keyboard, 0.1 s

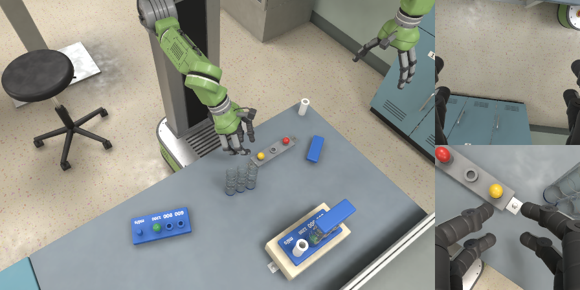R 74 786 526, 43 89 -17, -34 -1 -94, 27, tips 18 -21 147, 18 22 147, -18 22 147, -18 -21 146. L 470 660 705, 0 100 -4, -64 3 76, 126, tips 18 74 147, 18 -74 147, -18 -74 147, -18 74 147. Camera 867, 0 83 56, 100 0 0

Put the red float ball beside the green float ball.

R> d22 f1 w8 q2
